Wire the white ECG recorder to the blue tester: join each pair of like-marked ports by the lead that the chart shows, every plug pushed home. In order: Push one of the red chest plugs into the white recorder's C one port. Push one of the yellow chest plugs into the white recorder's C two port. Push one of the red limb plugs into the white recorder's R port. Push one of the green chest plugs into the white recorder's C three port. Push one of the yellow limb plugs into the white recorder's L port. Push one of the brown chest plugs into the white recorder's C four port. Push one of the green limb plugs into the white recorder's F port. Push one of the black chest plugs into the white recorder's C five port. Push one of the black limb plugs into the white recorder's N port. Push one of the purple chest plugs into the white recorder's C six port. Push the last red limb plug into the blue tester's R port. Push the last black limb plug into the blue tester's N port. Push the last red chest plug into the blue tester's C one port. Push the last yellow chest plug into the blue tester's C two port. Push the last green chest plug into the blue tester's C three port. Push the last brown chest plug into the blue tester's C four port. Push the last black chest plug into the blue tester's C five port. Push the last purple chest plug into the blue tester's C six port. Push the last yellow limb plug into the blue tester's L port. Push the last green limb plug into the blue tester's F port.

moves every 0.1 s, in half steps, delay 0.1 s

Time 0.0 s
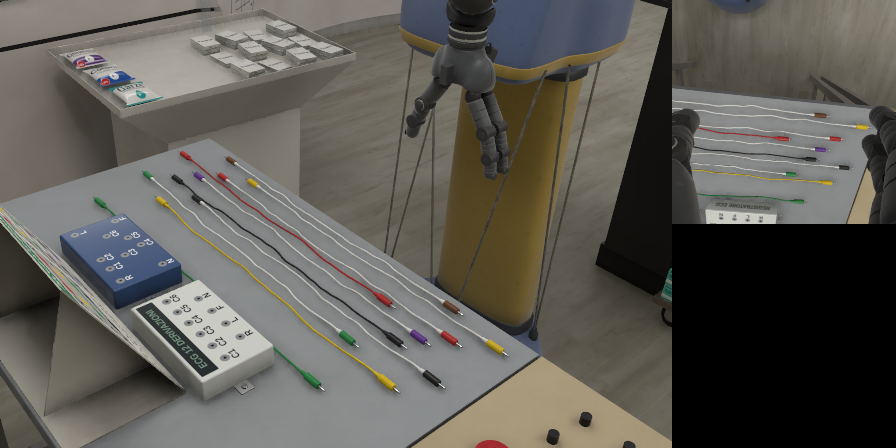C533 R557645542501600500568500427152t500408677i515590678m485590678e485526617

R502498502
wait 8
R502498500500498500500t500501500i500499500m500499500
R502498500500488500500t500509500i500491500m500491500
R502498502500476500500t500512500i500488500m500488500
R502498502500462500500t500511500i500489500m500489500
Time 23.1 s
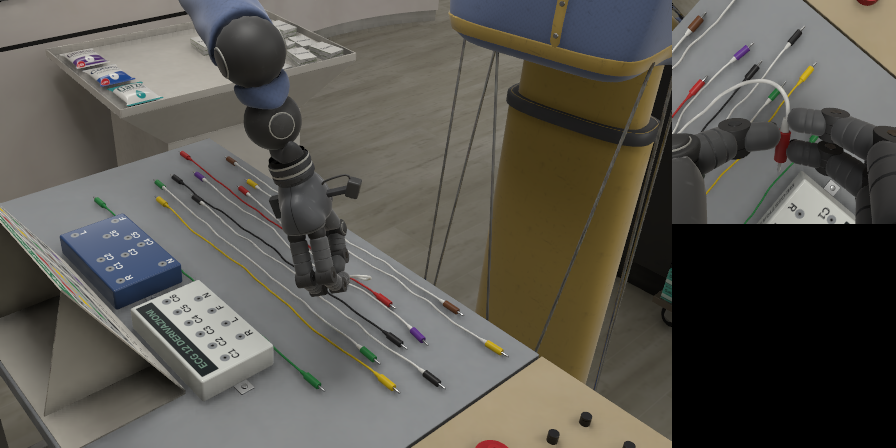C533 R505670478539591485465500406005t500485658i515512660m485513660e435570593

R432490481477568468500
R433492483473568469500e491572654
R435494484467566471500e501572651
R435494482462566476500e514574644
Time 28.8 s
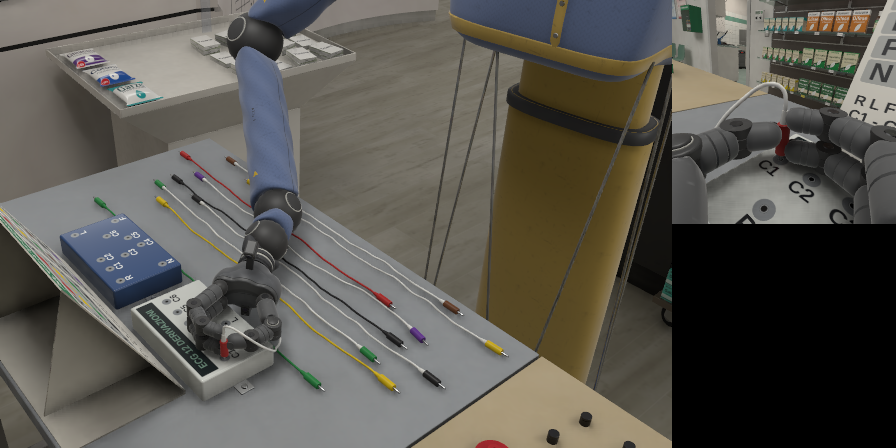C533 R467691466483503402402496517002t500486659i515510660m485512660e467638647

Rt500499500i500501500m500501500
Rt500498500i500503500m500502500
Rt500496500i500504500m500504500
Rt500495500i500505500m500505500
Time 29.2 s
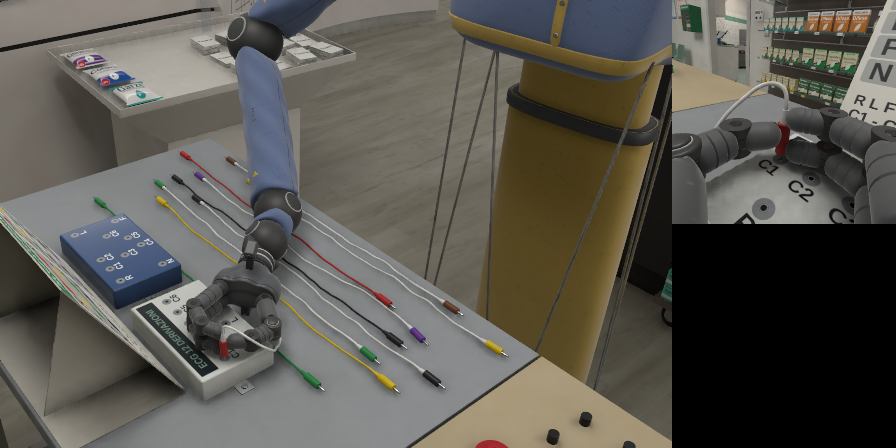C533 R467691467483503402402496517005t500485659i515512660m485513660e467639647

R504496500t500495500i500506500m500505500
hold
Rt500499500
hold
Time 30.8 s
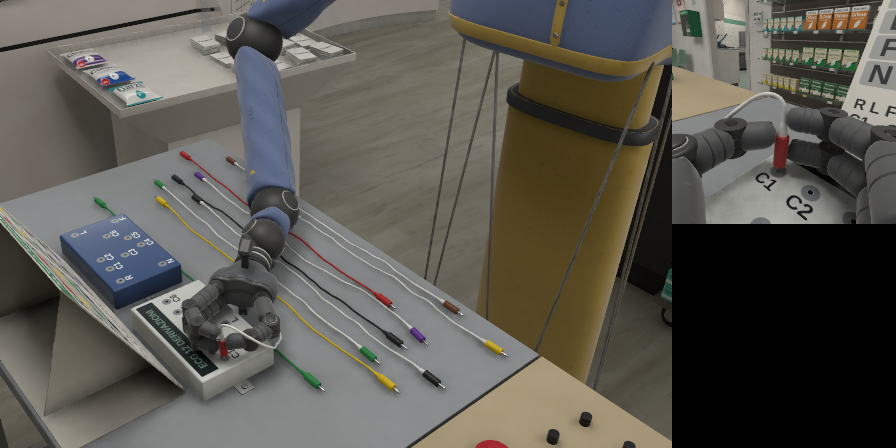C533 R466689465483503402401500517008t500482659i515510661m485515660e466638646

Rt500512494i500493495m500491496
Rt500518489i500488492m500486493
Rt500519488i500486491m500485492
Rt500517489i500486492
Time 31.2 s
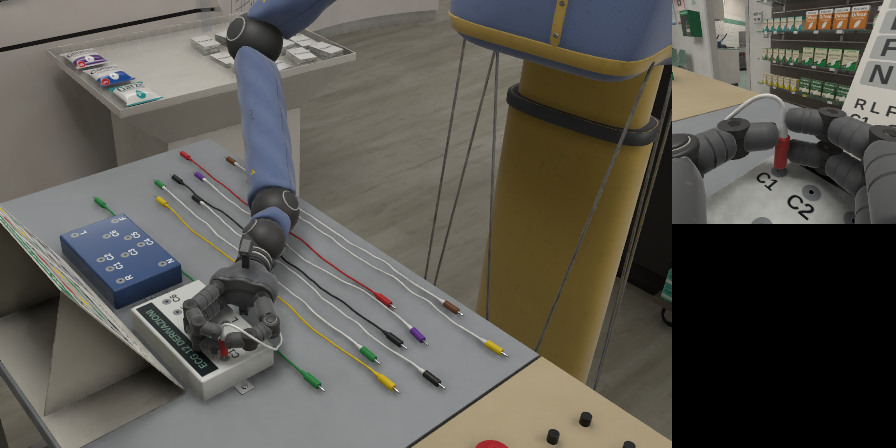C533 R466689465483503402401500517003t500485657i515510660m485512659e466638646

Rt500516490
hold
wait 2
R502504500
R502510500
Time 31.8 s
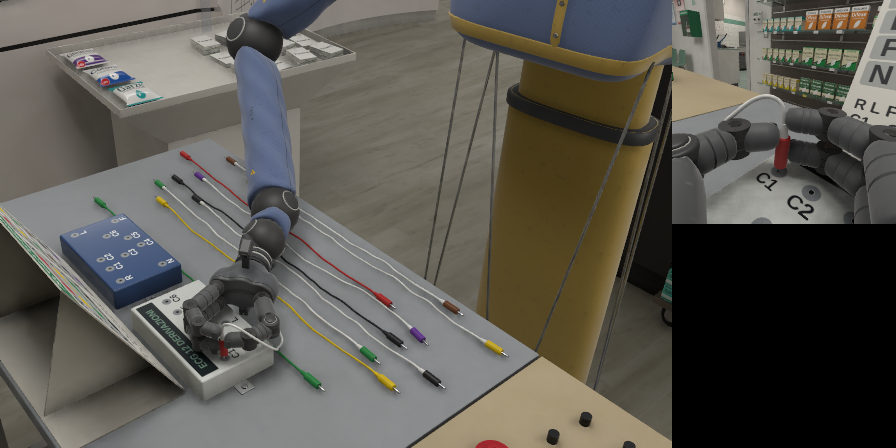C533 R466689464483503402401500517003t500486657i515510660m485512660e467638646

R504516500
R504522502
R504522502
R502524502
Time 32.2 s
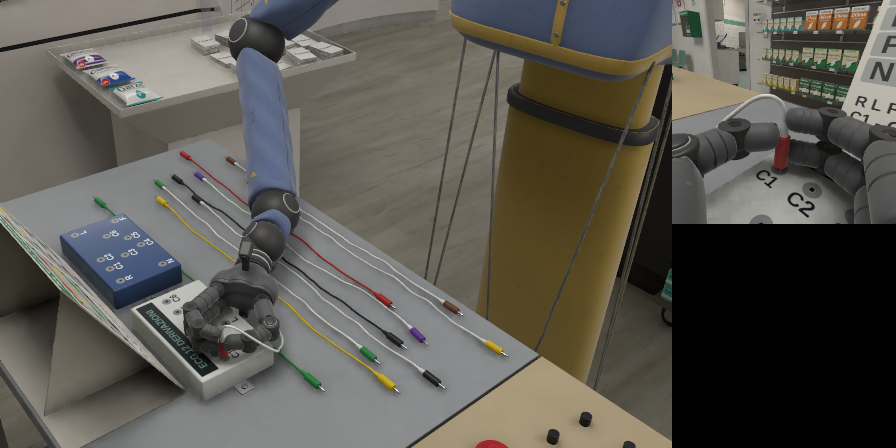C533 R466691465483503402401500517003t500486657i515510660m485512660e467639645

Re501502494
R502514502
R502508502
R502502502
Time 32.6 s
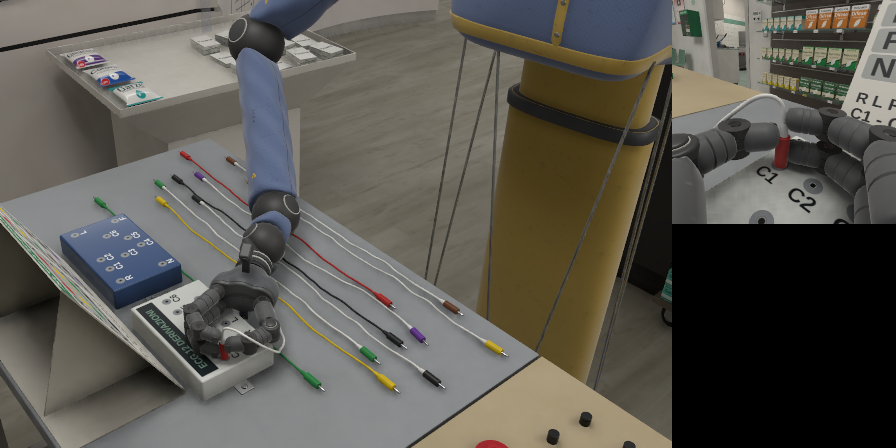C533 R466691464483503402402501517003t500486657i515510660m485512660e467639645

R502500502
hold
hold
Rt500514492i500488493m500487493
Rt500506496i500497496m500495496
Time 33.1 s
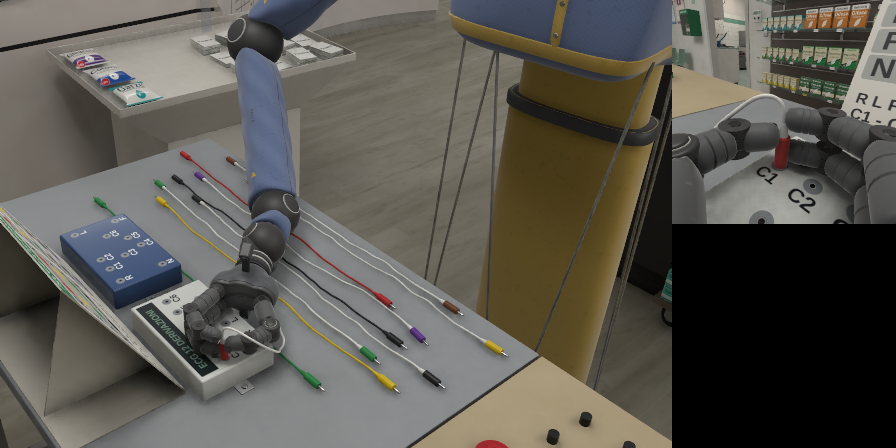C533 R466691465483503402402500517003t500485657i515510660m485512660e467639645

Rt500496501i500507500m500505500
Rt500493501i500511500m500508500
Rt500492502i500511501m500509500
Rt500493502i500507501m500506501
Rt500498501i500502501m500502501
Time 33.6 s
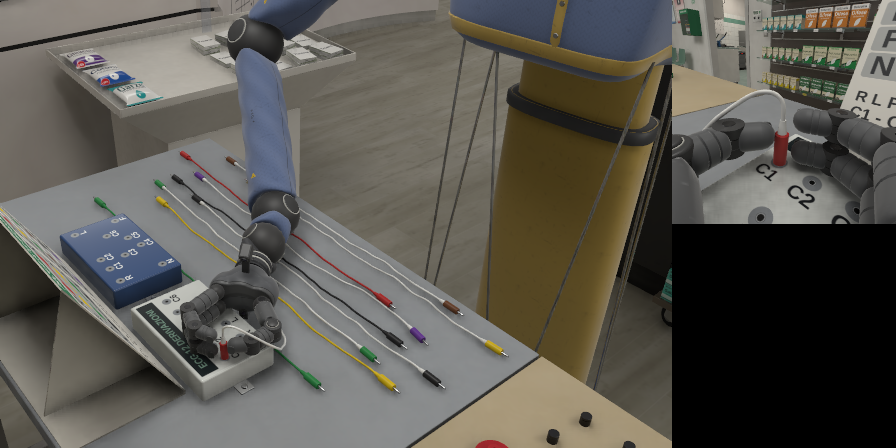C533 R466692465483503402402500517019t500478658i515520660m485520660e467639646

hold
R506496505i500499500m500499500
R507494515
R506490521
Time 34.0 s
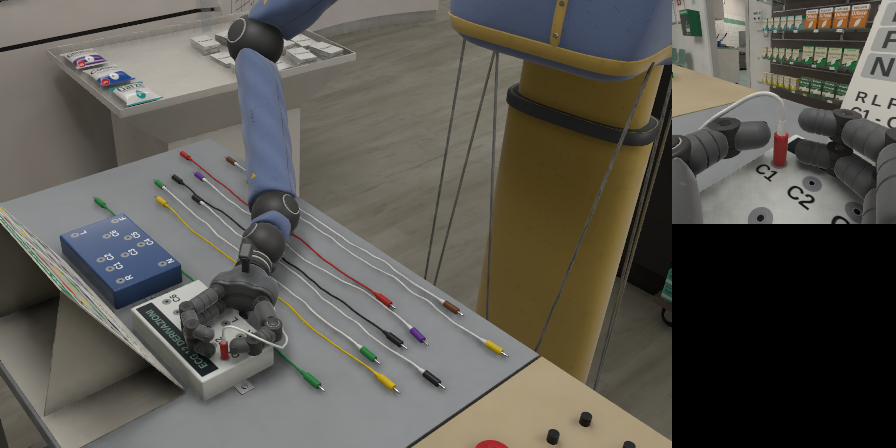C533 R466691465483503402401500517021t500477659i515521660m485521660e467639647

R506490523
R504492517
R503494508
hold
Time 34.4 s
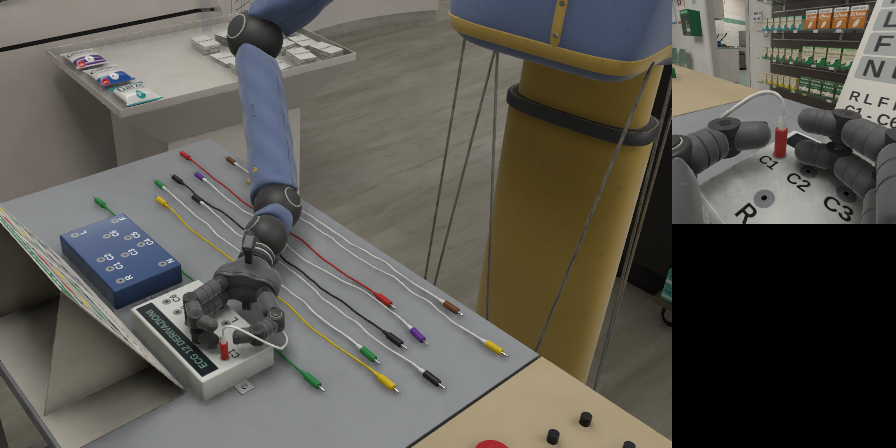C533 R467690470483503402402500517021t500477659i515521660m485521660e466638650

hold
hold
R505472509508500499500t500501499i500499499m500498499e477474512
R506442517518500498500t500505497i500496498m500496498e455448528
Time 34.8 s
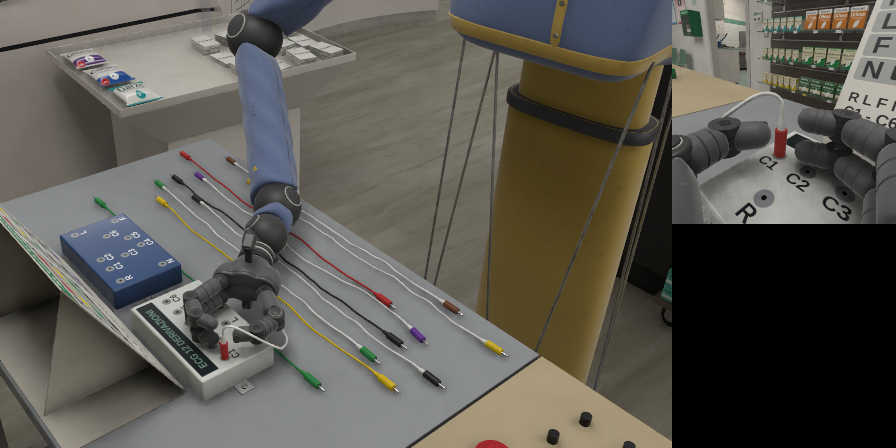C533 R467688470483505402401501517020t500477659i515520660m485520660e465636651

R504412522528500497500t500502499i500498499m500498499e438422540
R509398527535496495500t500505498i500496499m500496499e430404541
R520402524539486496500t500498501i500501501m500501501e423388531
R534422519543474496500t500502500i500498500m500498500
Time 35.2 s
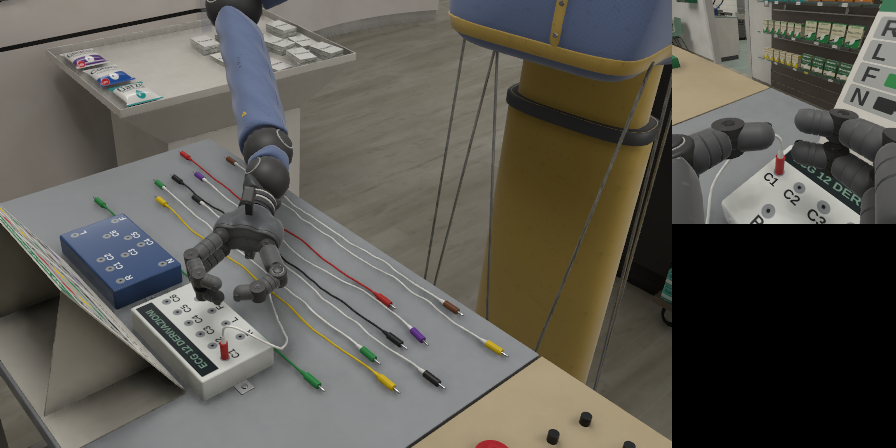C533 R469670475486528405401500514013t500482657i515517659m485517659e451618659

R545444514542462498500t500498501i500501501m500502501
R553466511542450502500i500501501
R563486508542440504500t500499501
R570492503541436508500e452420413
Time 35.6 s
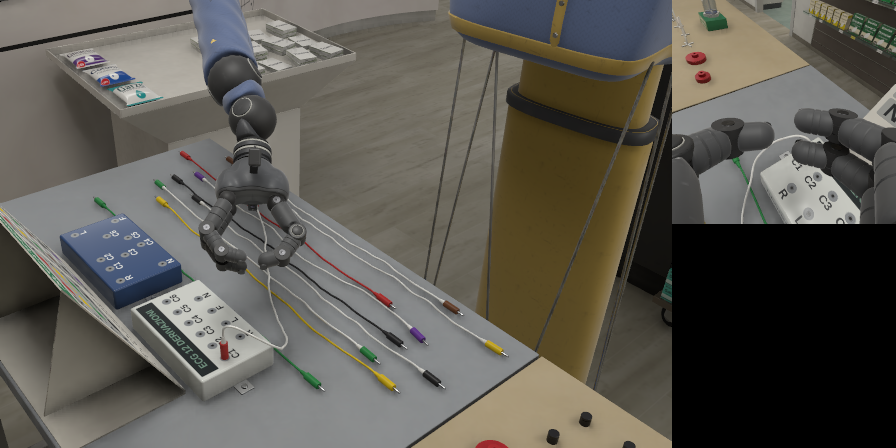C533 R481663478514553417402498482016t500480658i515518660m485518660e439599653

R572492501541436510500e457422385
R574492501541434516500
R580492502540430522500
R582492502537430528500
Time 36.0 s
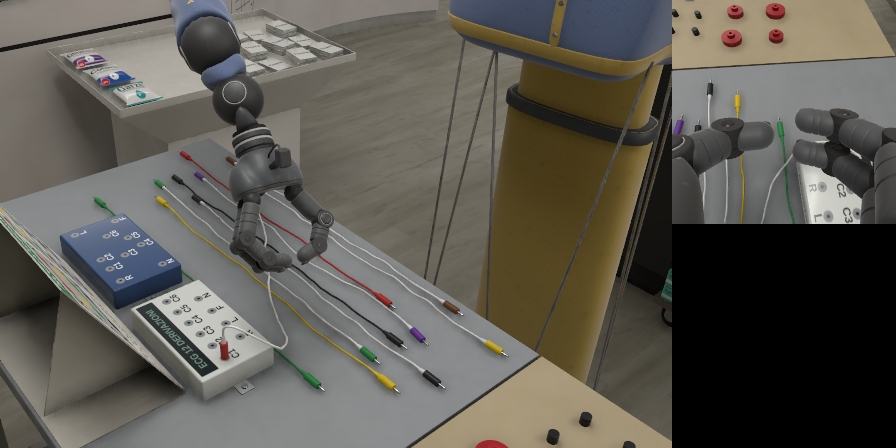C533 R497663479539575446421498439016t500480659i515519660m485519660e433585628

R584492500535430532500e504424312
R586494500529428533500
R584496500523428534500
R582500502517426534500
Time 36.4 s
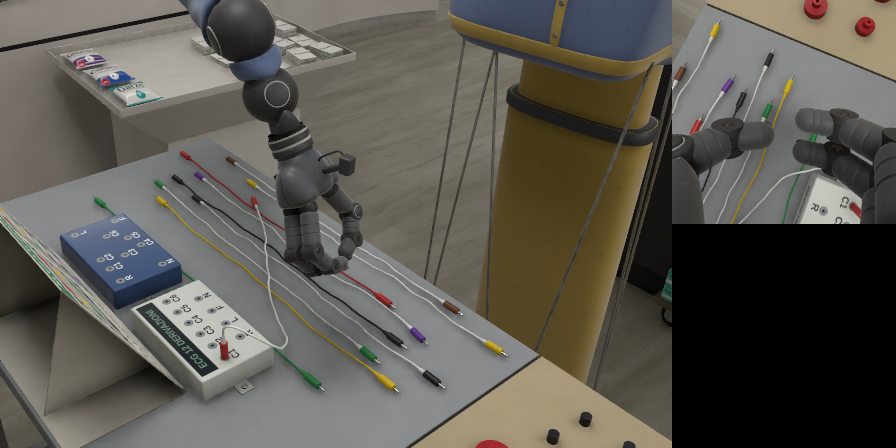C533 R514664480538591482461498408016t500480659i515519660m485519660e435572592

R578504502511424529500e553446344
R574508503508422525500e558452361
R572510503502422520500e558462381
R570512503500422516500e557444391
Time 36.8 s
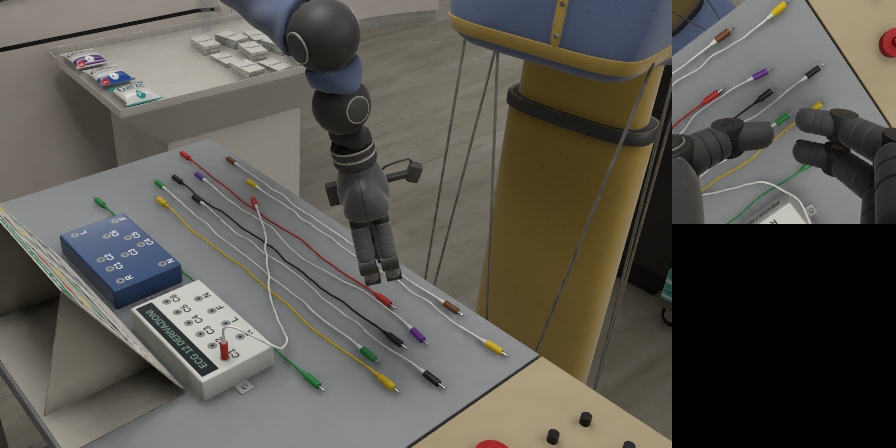C533 R529666481524597502516499401016t500480659i515519660m485519660e446562564

R566516504499422512500e558432397
R562516502497422510500e564416400
R562518504497422508500e565432412
R562516504495422508500e564460424
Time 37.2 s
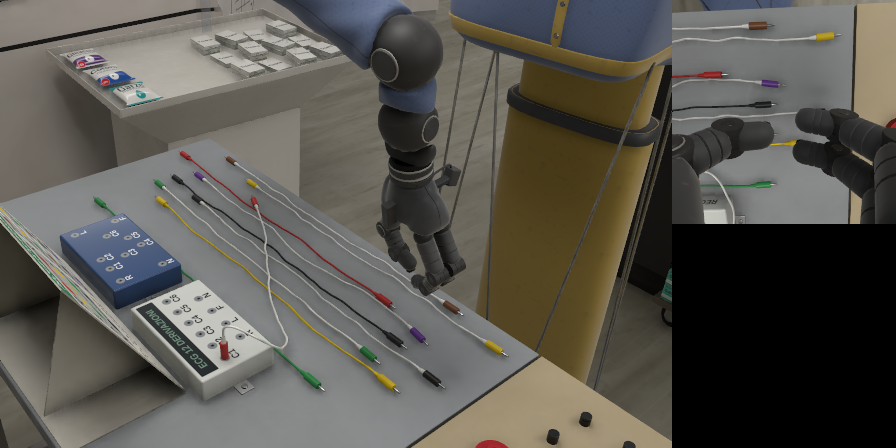C533 R542670482512599511568500426016t500480659i515519660m485519660e459547543

R562518506493422505500e558482437
R562516506494422503500e558486443
R564516506494422503500e557484447
R564518506492422503500e557488449
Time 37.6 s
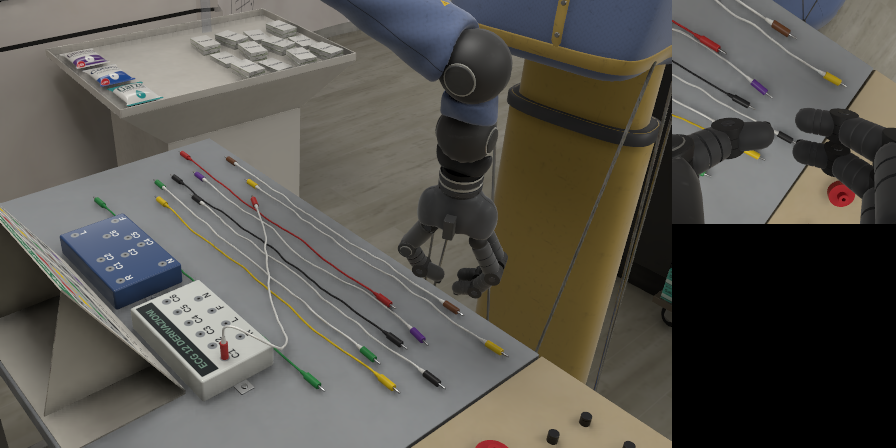C533 R554674483503599510597500475016t500480659i515519660m485519660e472543530

R564518506492422501500
R562516506492422499500
R562518506492422497500e537512473
R560522508492424497500e530520479
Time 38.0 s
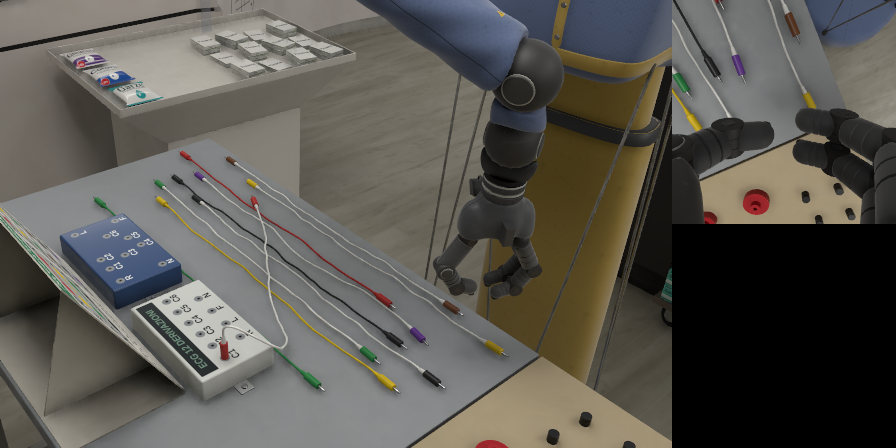C533 R567678484498600504594500533016t500480659i515519660m485519660e482542521

R558526508492426495500e528514481
R540538504494448495500
R518546502496476498500
R506538501
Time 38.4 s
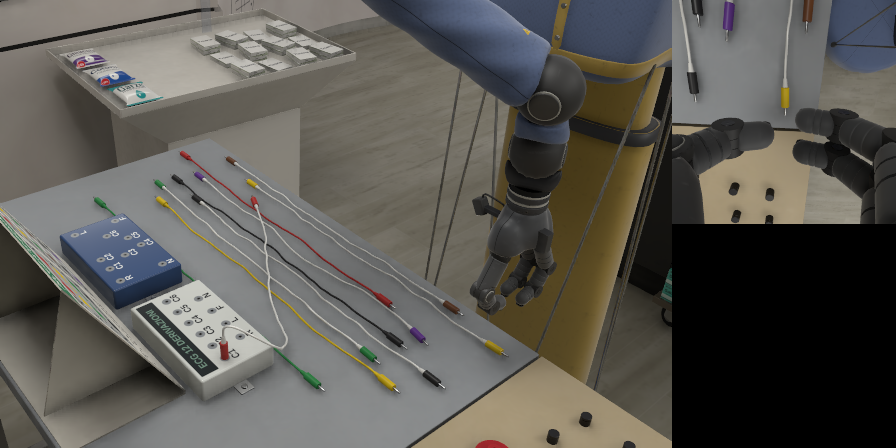C533 R575686485500600500575500566016t500480659i515519660m485519660e487547518

hold
R502500502
hold
hold
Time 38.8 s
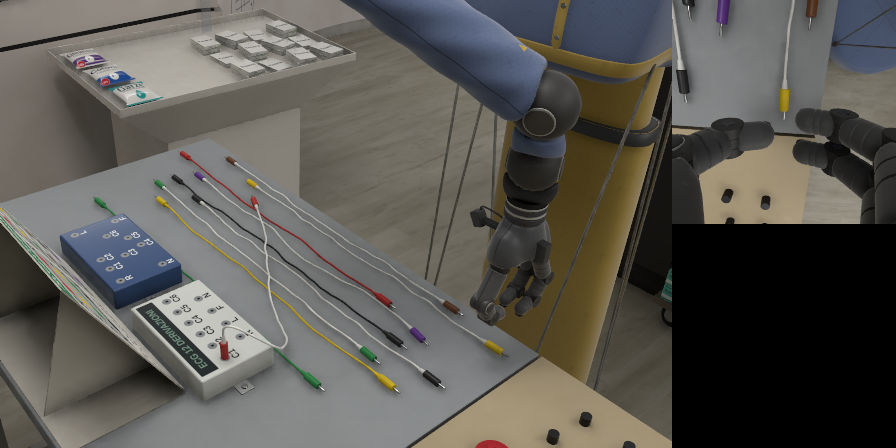C533 R575688485500600500575500566016t500480659i515519660m485519660e487549518

hold
hold
R502500500
hold
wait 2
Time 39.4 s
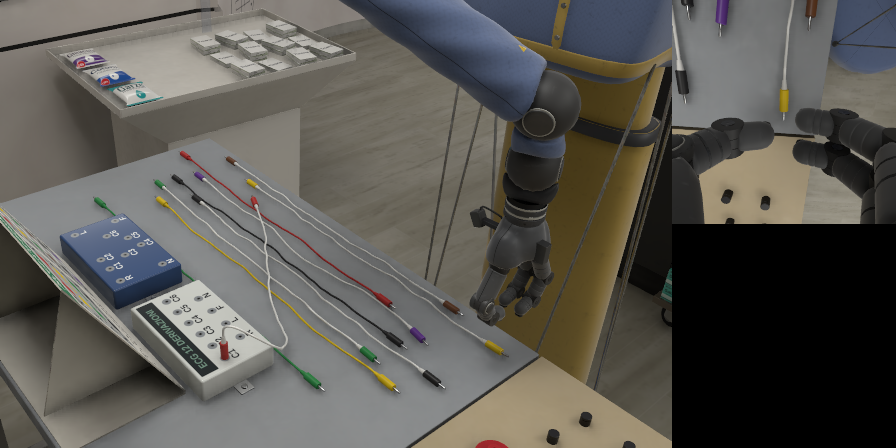C533 R575689485500600500575500566016t500480659i515519660m485519660e487549518

R495526508500496502500
R488558515500494502500
R486578519500494500500
R485578515500494500500e497548510
